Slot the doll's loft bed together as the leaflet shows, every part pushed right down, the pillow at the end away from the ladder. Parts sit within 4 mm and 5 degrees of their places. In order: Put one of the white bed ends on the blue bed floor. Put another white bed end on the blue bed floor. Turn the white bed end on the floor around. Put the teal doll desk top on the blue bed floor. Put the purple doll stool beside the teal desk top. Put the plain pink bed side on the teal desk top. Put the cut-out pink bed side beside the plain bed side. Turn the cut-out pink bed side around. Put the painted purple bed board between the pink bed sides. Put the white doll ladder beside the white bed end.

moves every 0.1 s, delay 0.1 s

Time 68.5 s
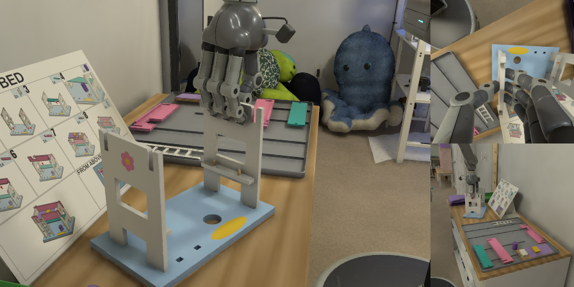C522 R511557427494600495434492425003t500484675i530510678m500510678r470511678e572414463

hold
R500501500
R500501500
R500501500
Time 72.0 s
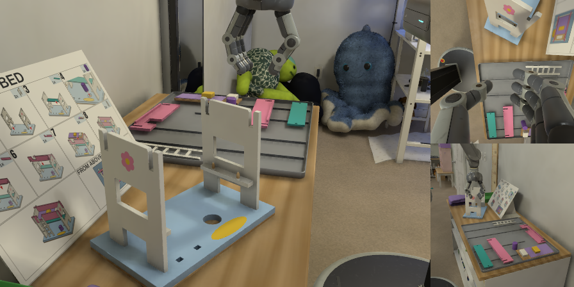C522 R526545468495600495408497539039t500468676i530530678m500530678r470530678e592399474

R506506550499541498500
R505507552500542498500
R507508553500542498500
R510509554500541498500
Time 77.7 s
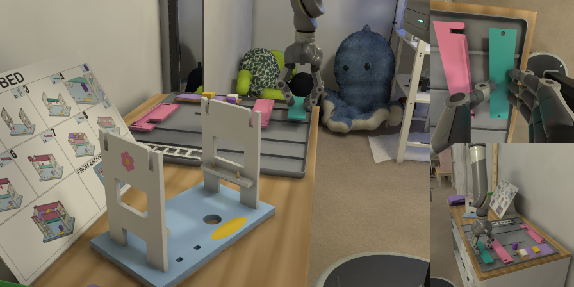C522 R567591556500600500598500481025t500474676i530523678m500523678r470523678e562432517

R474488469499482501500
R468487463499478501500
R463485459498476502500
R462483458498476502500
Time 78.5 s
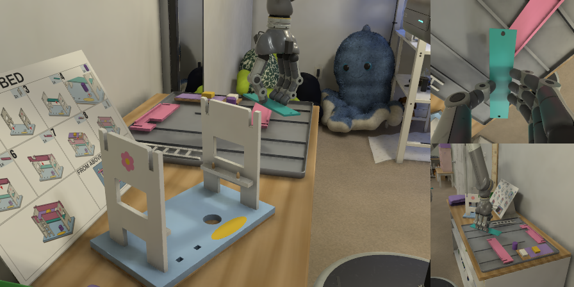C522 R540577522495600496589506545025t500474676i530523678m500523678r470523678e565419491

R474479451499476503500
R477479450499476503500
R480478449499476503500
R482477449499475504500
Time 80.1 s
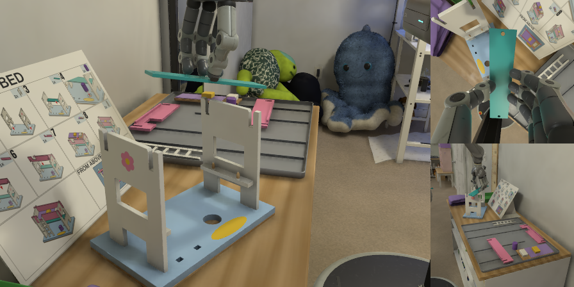C522 R499539433486598484455508589025t500474676i530523678m500523678r470523678e583407458

R473488454501477506500
R478493461501481505500
R483497470501486504500
R489502481500491503500
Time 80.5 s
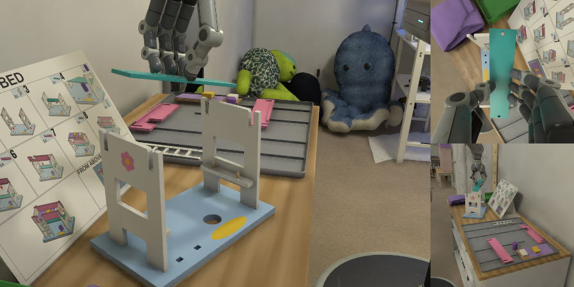C522 R489534414484597481429502570025t500474676i530523678m500523678r470523678e578412453

R494506491500495502500
R497507497
R500506499
R501505500
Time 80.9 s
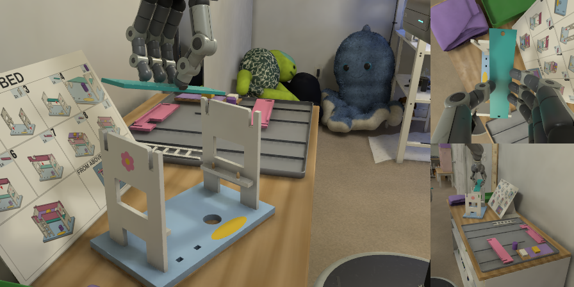C522 R486537410484597481424500565025t500474676i530523678m500523678r470523678e575415451

R501503500
hold
hold
R499500501
R498501501501500499500
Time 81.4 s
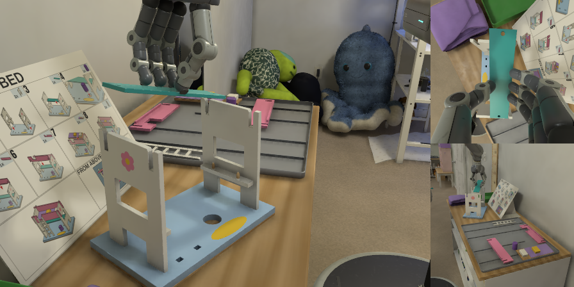C522 R486538409483597480424500565025t500474676i530523678m500523678r470523678e575416451

R498503500503500497500
R497505499504501497500
R497507499504501497500
R497508500503500497500
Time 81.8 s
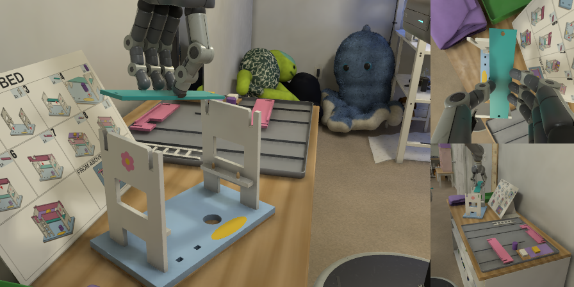C522 R485540409487598485424500566025t500474676i530523678m500523678r470523678e573418448

R498511501502500498500
R499512501501500499500
R501512501
R502512503
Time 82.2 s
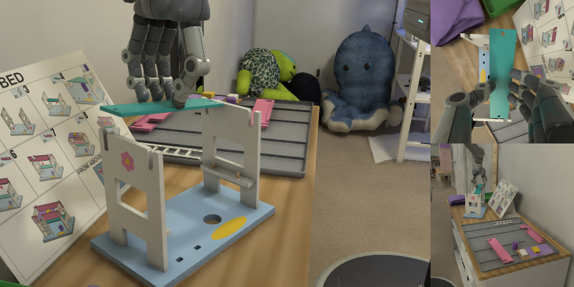C522 R484545410490599488424500565025t500474676i530523678m500523678r470523678e570422446

R504513504
R505513504
R504513504
R503513504
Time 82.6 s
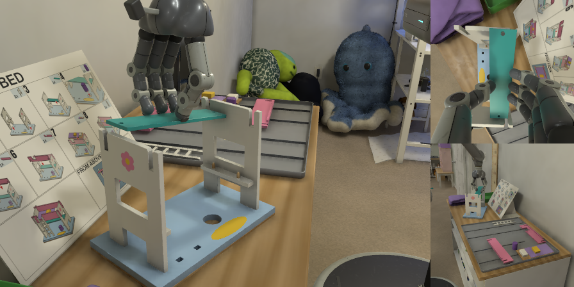C522 R486550411490599487424500565025t500474676i530523678m500523678r470523678e569424446

R502515502501500499500
R500516501
R499517499502500499500
R499519499502500498500
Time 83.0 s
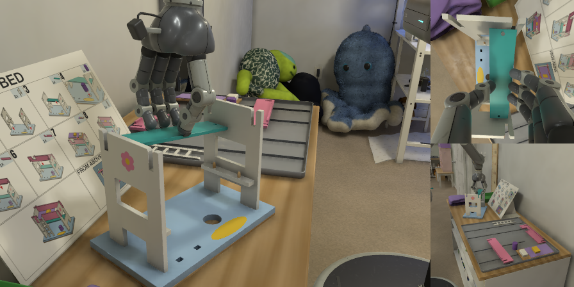C522 R486557412491599489424500565025t500474676i530523678m500523678r470523678e567427445

R499520499503500497500
R499521499504500497500
R499521498504500497500
R499520498504500497500
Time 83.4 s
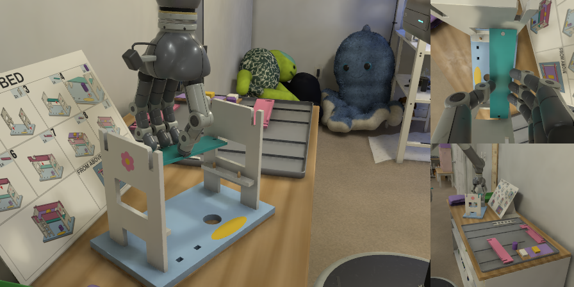C522 R486567411495600494424500565025t500474676i530523678m500523678r470523678e563434441

R498518499503500498500
R499515499502500498500
R500511499502500498500
R500507499
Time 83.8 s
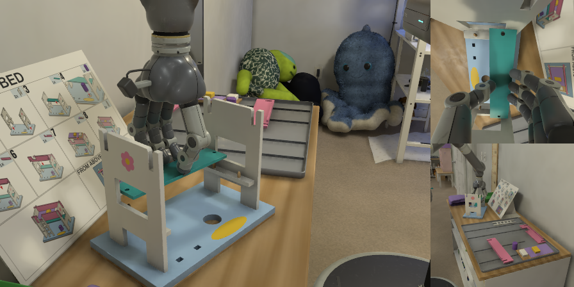C522 R486574411499600498424500566025t500474676i530523678m500523678r470523678e560442437

hold
R500500501
hold
hold
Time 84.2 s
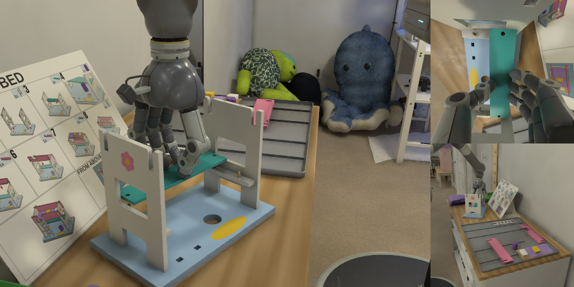C522 R486575411500600499424500566025t500474676i530523678m500523678r470523678e559444436

hold
R500501500
R500502500501500499500
R500503500
R500503500
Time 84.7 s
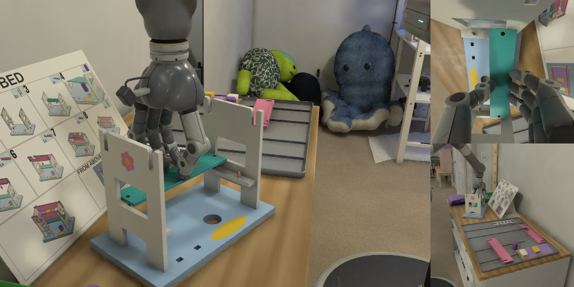C522 R485576411500600500424500565025t500474676i530523678m500523678r470523678e559445436

R500502500
R500502500
R500503500
R501504500
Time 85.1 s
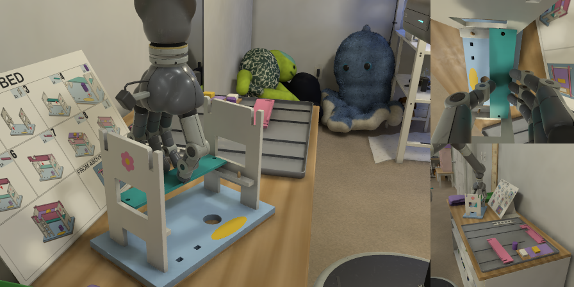C522 R485577411501600500424500565025t500474676i530523678m500523678r470523678e558446436

R501504501
R500504501
R500504500
R500504500
